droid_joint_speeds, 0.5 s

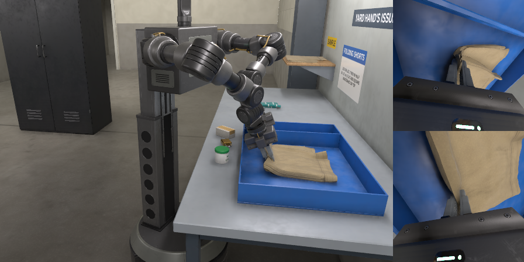R joints 95 37 -125 112 -37 -22 -131, 537 -199 860, 34 25 -91, 88 24 40, 8. L joints 93 -17 -119 92 -73 -20 131, 486 -46 861, 41 7 -91, 85 33 41, 7. Torso joints 752. Base. Camera 816 -1280 1359, -45 82 -34, 88 48 0

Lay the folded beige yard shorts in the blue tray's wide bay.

[0.00, -0.01, 0.00, 0.00, -0.01, 0.01, 0.01, 0.69, 0.00, 0.00, 0.00, -0.01, 0.00, 0.02, -0.02, 0.69, 0.000, 0.000, 0.000, 0.000]
